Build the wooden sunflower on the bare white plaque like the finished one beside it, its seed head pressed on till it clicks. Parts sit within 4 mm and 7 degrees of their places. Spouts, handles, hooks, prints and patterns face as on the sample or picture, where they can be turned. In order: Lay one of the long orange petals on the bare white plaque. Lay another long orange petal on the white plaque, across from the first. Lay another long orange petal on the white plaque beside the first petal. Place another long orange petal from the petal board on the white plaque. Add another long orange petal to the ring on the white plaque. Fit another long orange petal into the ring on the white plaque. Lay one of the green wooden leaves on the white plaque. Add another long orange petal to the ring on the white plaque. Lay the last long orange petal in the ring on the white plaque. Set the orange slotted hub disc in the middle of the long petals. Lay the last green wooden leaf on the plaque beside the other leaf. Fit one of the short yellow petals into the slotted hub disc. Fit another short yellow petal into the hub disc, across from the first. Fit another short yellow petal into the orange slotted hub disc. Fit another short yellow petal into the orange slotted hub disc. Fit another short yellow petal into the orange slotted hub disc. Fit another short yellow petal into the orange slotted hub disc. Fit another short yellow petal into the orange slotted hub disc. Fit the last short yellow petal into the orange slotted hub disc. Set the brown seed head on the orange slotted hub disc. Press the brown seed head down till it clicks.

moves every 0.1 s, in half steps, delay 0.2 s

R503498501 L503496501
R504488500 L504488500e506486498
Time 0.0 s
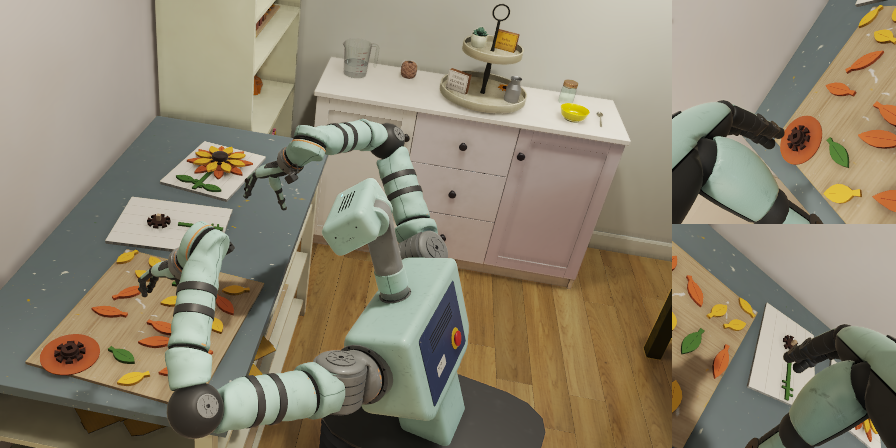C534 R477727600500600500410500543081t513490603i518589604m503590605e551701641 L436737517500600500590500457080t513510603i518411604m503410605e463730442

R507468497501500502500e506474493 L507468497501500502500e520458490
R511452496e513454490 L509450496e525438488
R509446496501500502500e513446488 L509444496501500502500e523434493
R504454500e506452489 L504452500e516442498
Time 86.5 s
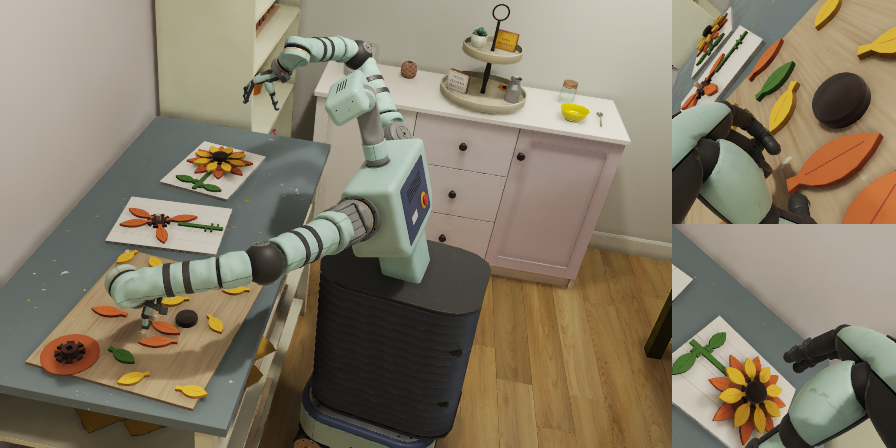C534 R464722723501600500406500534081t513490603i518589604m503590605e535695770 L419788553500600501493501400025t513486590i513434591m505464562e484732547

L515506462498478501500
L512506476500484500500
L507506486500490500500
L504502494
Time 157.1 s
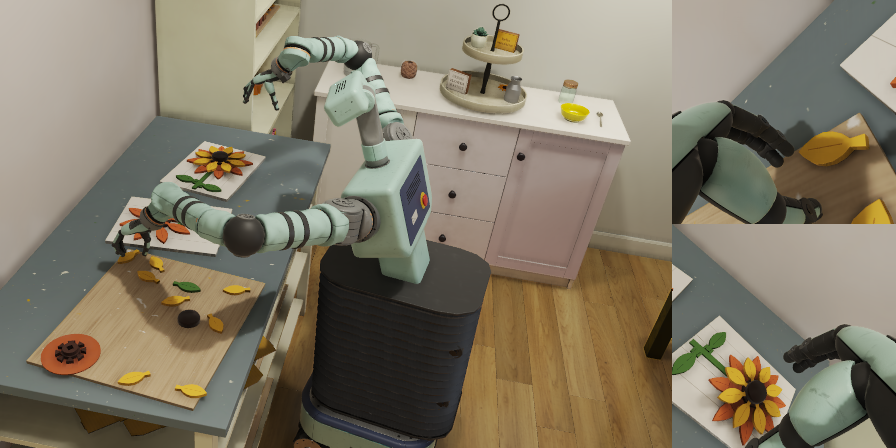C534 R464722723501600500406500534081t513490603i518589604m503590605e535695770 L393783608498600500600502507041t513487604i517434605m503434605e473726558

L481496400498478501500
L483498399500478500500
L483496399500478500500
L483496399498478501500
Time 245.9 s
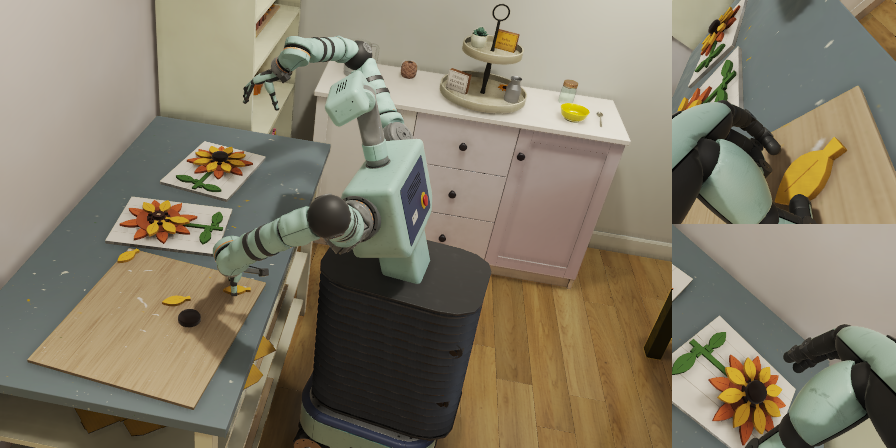C534 R464722723501600500406500534081t513490603i518589604m503590605e535695770 L461791594500600502516502401026t513487591i513434592m505463562e515701549

L504506499
L504516499
L504518499
L504516499
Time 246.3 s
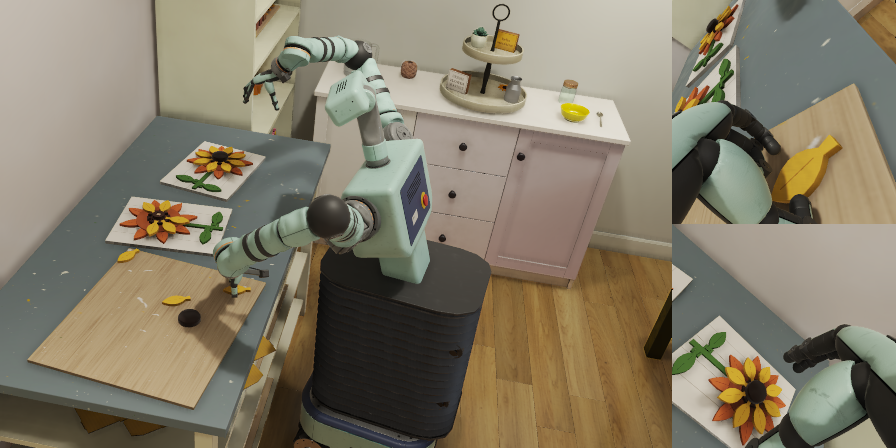C534 R464722723501600500406500534081t513490603i518589604m503590605e535695770 L461793594500600502516502401026t513487591i513434592m505463562e514702549

L503510501
L503504501
Lt501495500i501505500
hold
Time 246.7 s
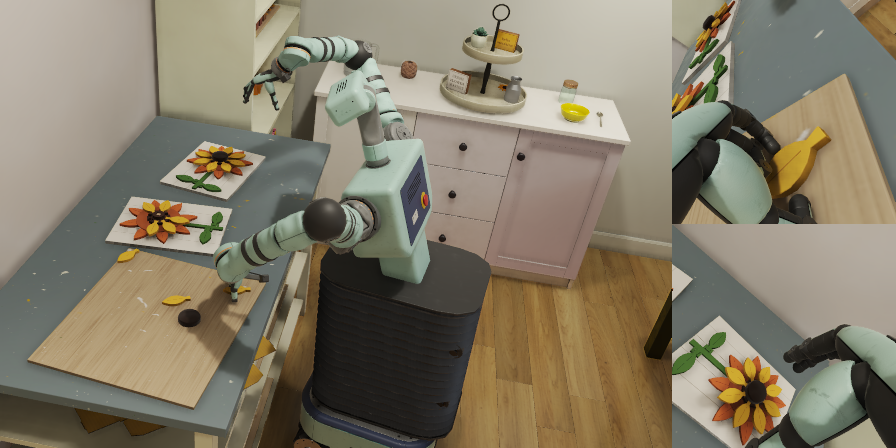C534 R464722723500600500406500534081t513490603i518589604m503590605e535695770 L461795594500600501516501401025t513487590i513434591m505463562e512703548

hold
Li500504500
Li500504501
Lt500498501i500504501
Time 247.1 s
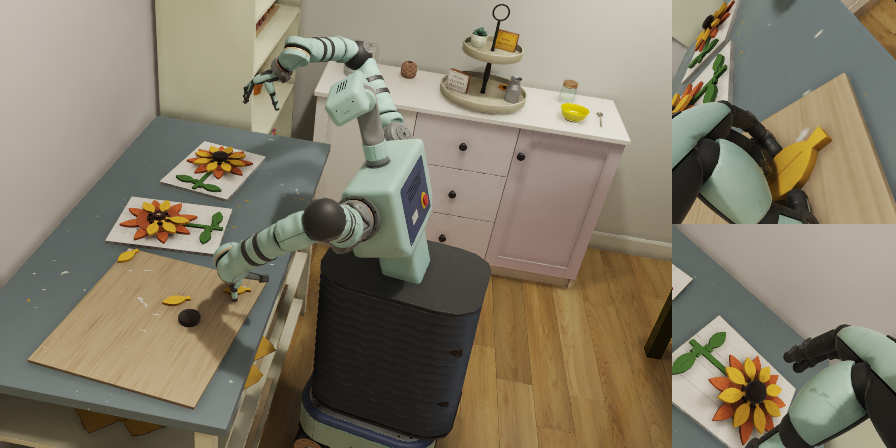C534 R464722723501600500406500534081t513490603i518589604m503590605e535695770 L461795594500600501516501401019t514483590i514440591m505463562e512703548

Lt500501500i500500501
Lt500498500i500502500m500500498
Li500502499m500500497
Lt500496500i500503500
Li501504500m500500497
hold
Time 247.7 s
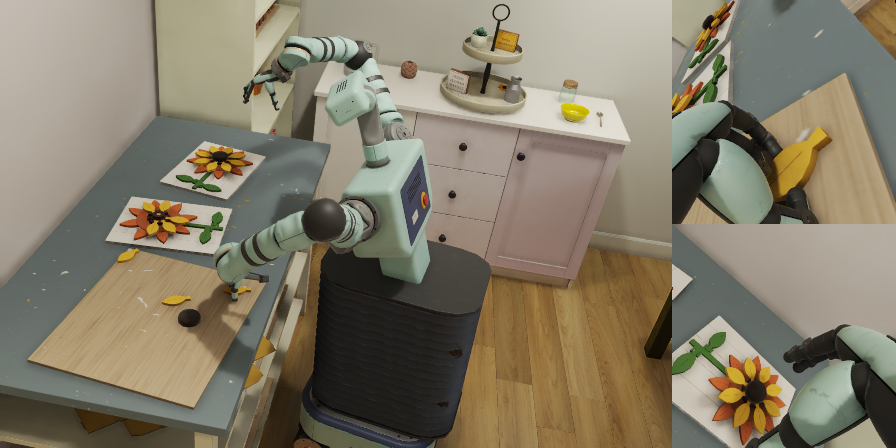C534 R464722723501600500406500534081t513490603i518589604m503590605e535695770 L461795594500600501516501401017t514482590i514441591m505463559e512703548

hold
L503488501m500500497
L503470501
L503446501
L504430500
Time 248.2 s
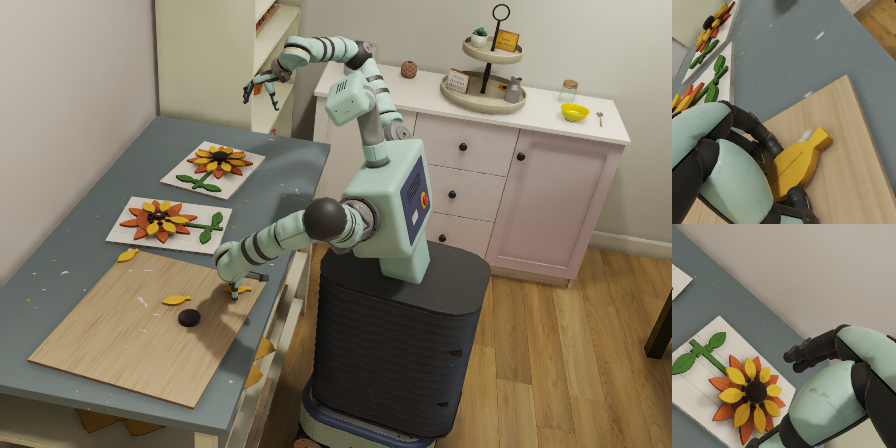C534 R464722723501600500406501534081t513490603i518589604m503590605e535695770 L461791594500600501516501401017t514482591i515441592m505463556e514701549

L503430501
L503440501e525488507
L502466499
hold
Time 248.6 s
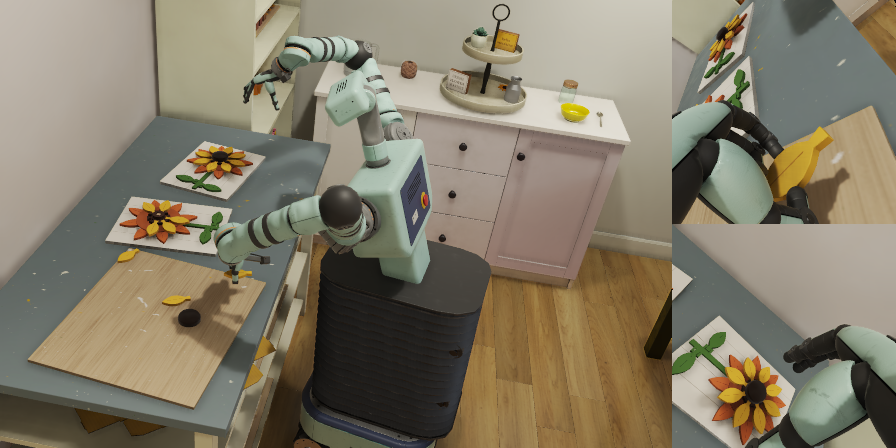C534 R464722723501600500406500534081t513490603i518589604m503590605e535695770 L461778594500600501516501401017t514482591i515441592m505463555e522696552

hold
L503496501
L503496501 B500500499
B500495491
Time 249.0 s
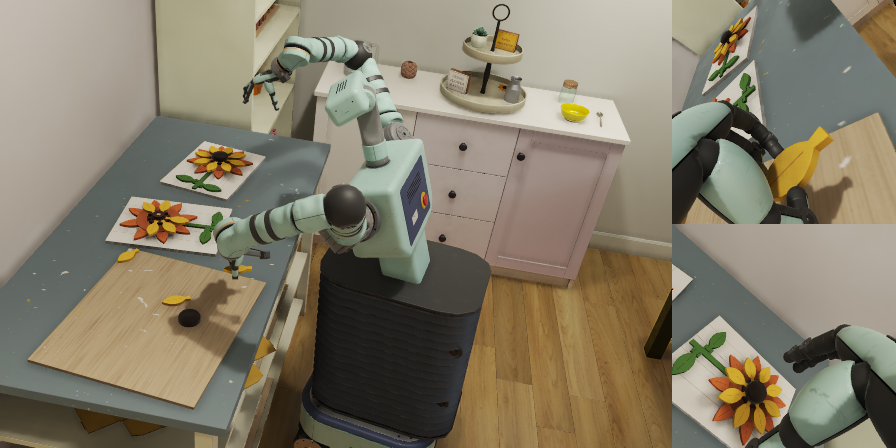C534 R464722723501600500406500534081t513490603i518589604m503590605e535695770 L461777594500600501516501401017t514482591i515441592m505463555e522696552

B501486476
B501476459
B501469446
B501465439
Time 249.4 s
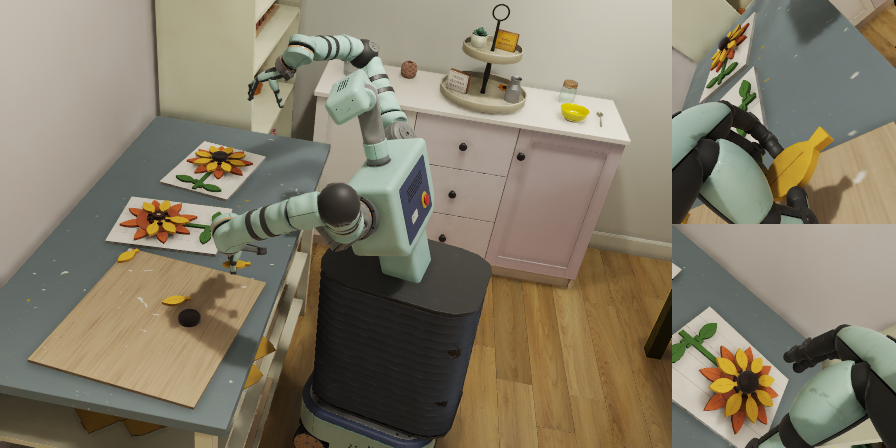C534 R471722735501600501409500541081t513490603i518589604m503590605e546695778 L459778607500600502509502400017t514482591i515441592m505463555e517696562

B501463436
B501465438
B501470446
B501476458
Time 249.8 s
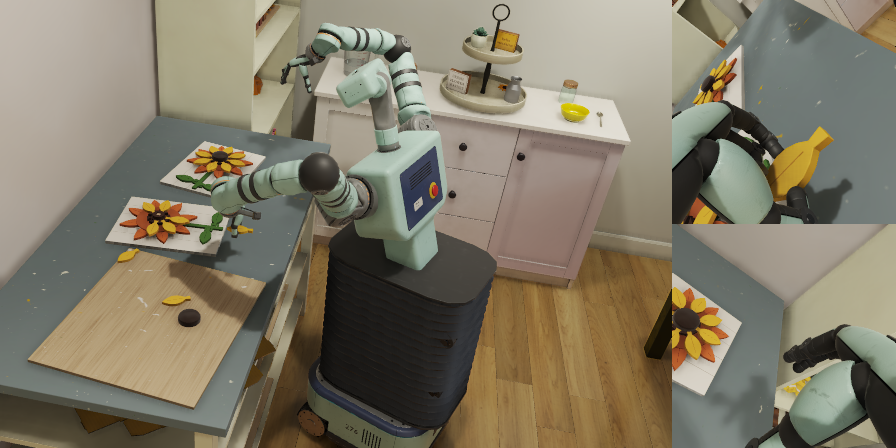C534 R495722770500600500418500557081t513490603i518589604m503590605e575695796 L458777646500600501490501401017t514482591i515441592m505463555e506696589

B500485474
hold
hold
hold
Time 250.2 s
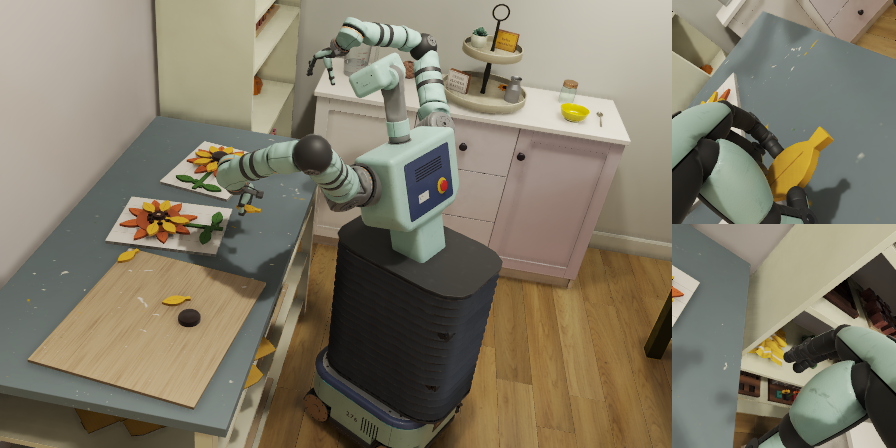C534 R508722783500600500423500564081t513490603i518589604m503590605e590695802 L461777663500600501481501402017t514482591i515441592m505463555e503696602

hold
hold
hold
hold
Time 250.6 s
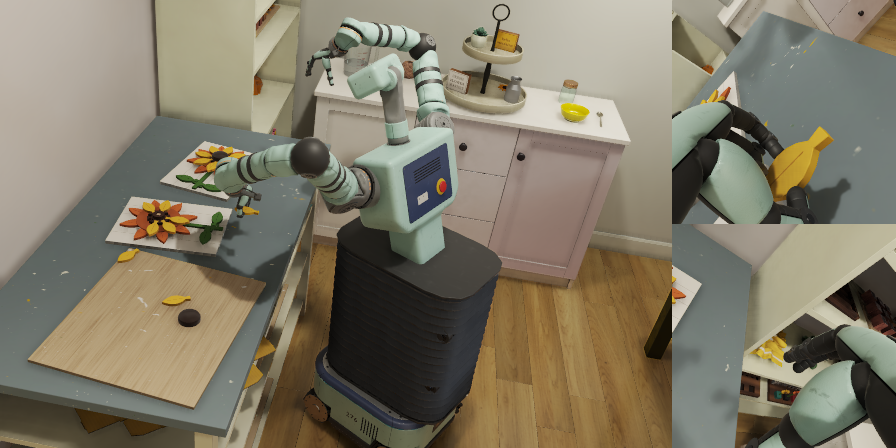C534 R507722782501600500423500564081t513490603i518589604m503590605e589695802 L460777662500600501481501402017t514482591i515441592m505463555e503696602

hold
hold
hold
L488498498500496500500
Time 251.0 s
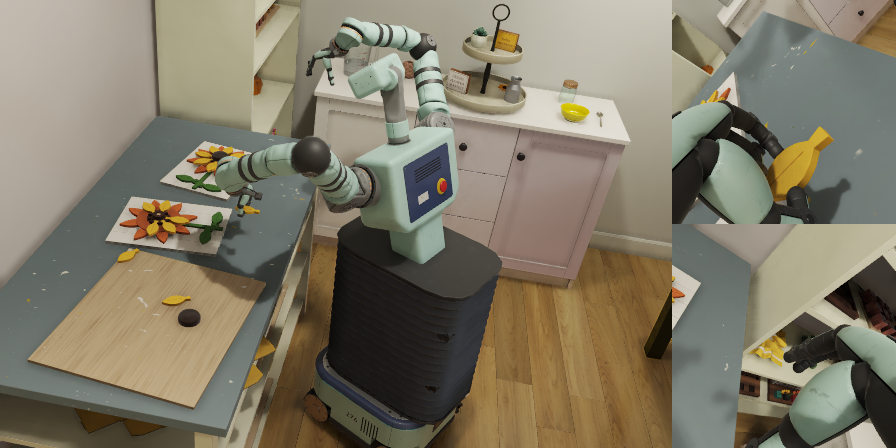C534 R507722782501600500423500564081t513490603i518589604m503590605e589695802 L460777662500600501481501402017t514482591i515441592m505463555e503696602

L473500498500490500500
L455504495500482500500
L436506491500476500500
L422508488501472502500
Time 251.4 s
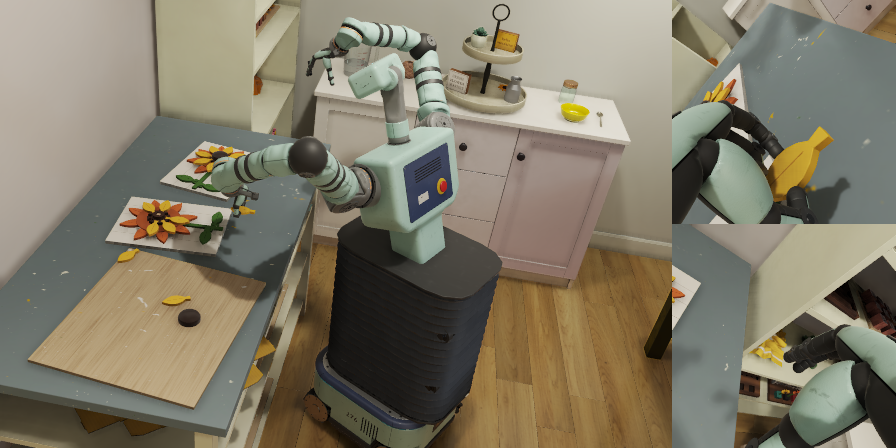C534 R507722782501600500423500564081t513490603i518589604m503590605e589695802 L452778661501600501491502400017t514482591i515441592m505463555e500697602

L411508488499470503500
L409506489499468503500
L409506489501468502500
L409506487501468502500
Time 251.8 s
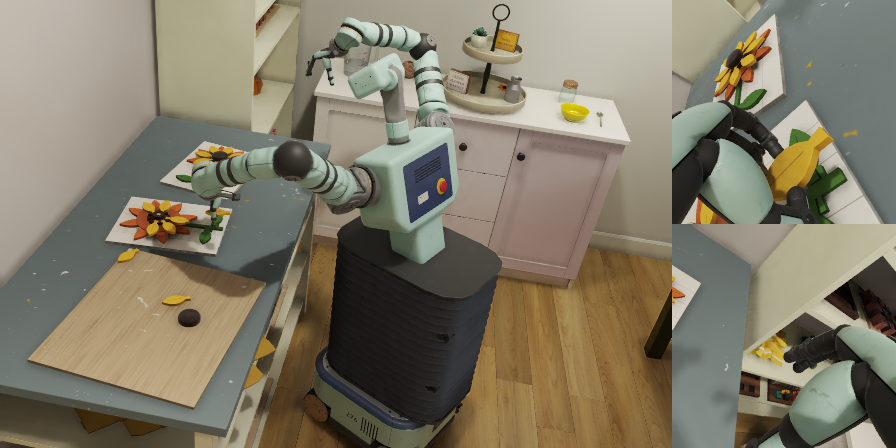C534 R507722782501600500423500564081t513490603i518589604m503590605e589695802 L435781659500600501511501401017t514482591i515441592m505463555e491702604

L409506487499466503500
L409504489499466503500
L408502490499468503500
L408502490499468503500
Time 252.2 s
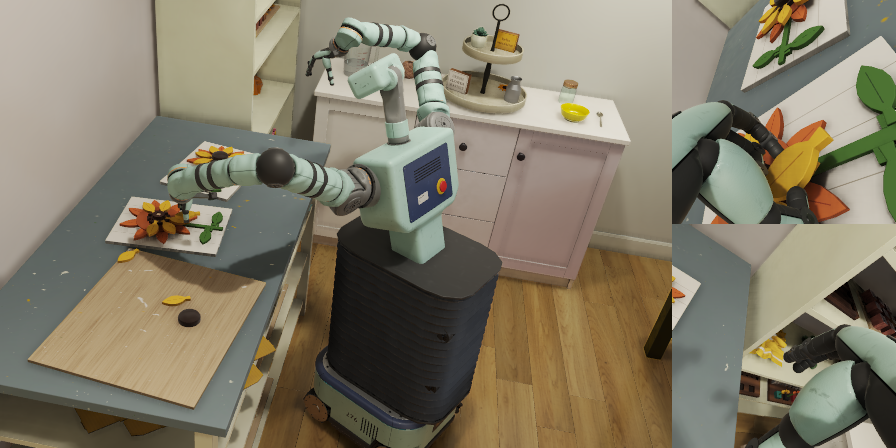C534 R507722782501600500423500564081t513490603i518589604m503590605e589695802 L414783657500600501535501406017t514482591i515441592m505463555e481709606

L411504488501468502500
L424504488501470502500
L439504488499476503500t501497499i500504498m500500499e468582500
L458504493499484503500e477558507
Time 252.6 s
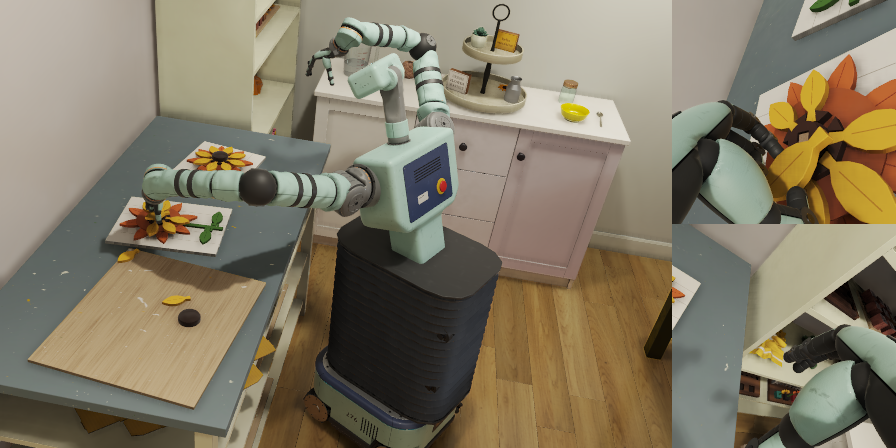C534 R507722782501600500423500564081t513490603i518589604m503590605e589695802 L393785654501600501557501418017t514482591i515441592m505463555e471727605

L476506499499490503500e482540509
L491510499499494503500
L498512501
hold
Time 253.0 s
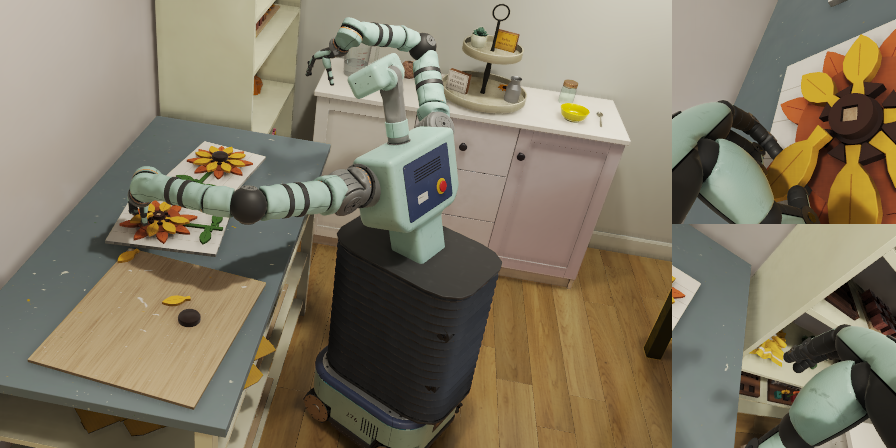C534 R507722782501600500423500564081t513490603i518589604m503590605e589695802 L387787653500600501563501422017t515482591i514441591m505463554e468735606

hold
L506496500
hold
L504496499
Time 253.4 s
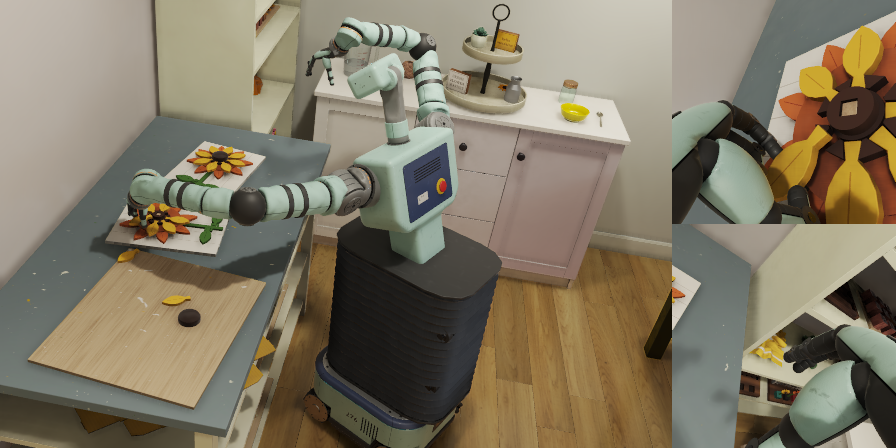C534 R507722782501600500423500564081t513490603i518589604m503590605e590695802 L387788653499600501563501422017t515482591i514441591m505463554e468736606

L504498499501506502500
L504498500501510502500
L504500500500506500500
L503500501499502498500
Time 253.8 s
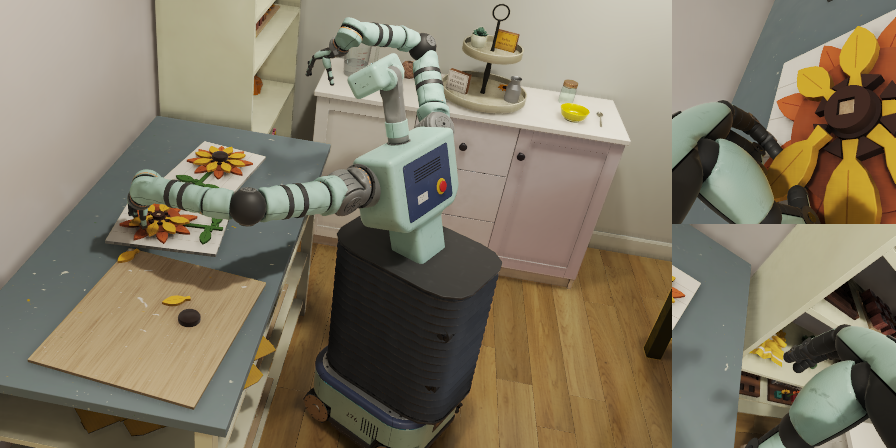C534 R507722782501600500423500564081t513490603i518589604m503590605e589695802 L387789653499600501560502420017t515482591i514441591m505463554e468737606

L501502504497500499500
L501502504497500499500
L503502501497500497500
L504500500494500496500
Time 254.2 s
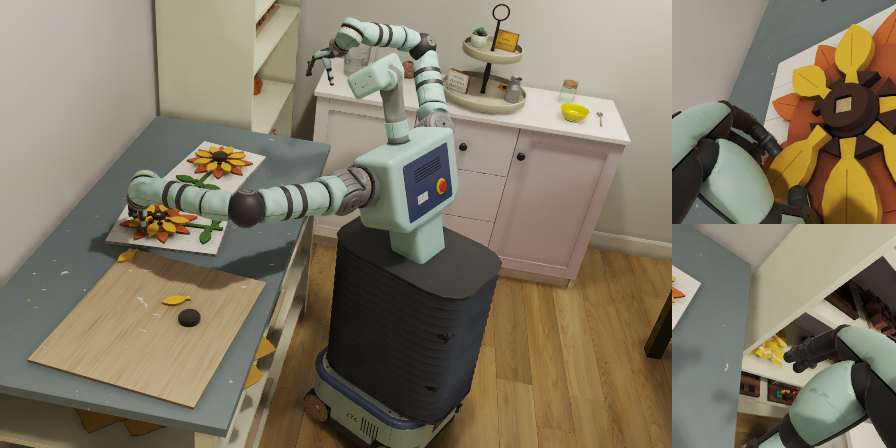C534 R507722782501600500423500564081t513490603i518589604m503590605e589695802 L387790654500600500559500419017t515482591i514441591m505463554e467739607

L504500500494500496500
L504500499497500497500
hold
hold
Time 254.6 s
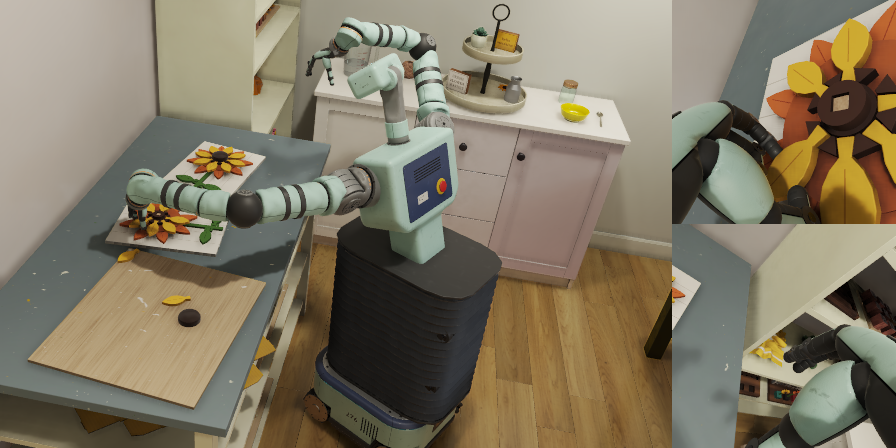C534 R507722782501600500423500564081t513490603i518589604m503590605e589695802 L387791654503600496559495419017t515482591i514441591m505463554e465740608

hold
hold
L504496500
L507496501
hold
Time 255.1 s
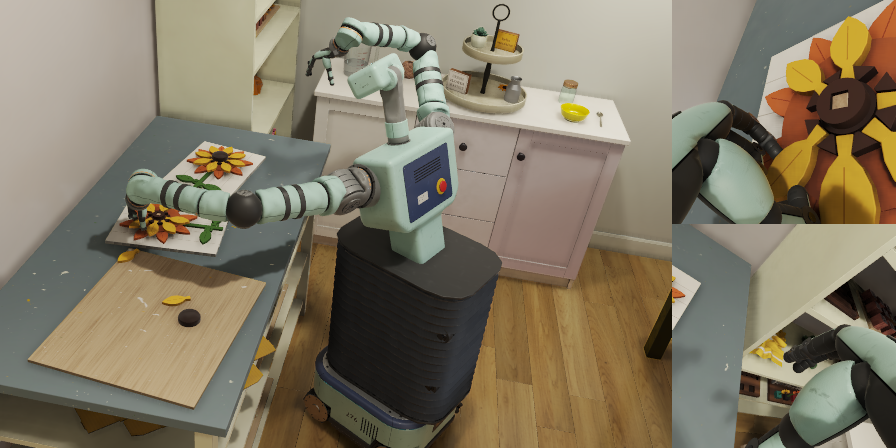C534 R507722782501600500423500564081t513490603i518589604m503590605e589695802 L387791654503600496559495419017t515481591i514441591m505463554e465740608

L504494500
hold
hold
Lt499498499
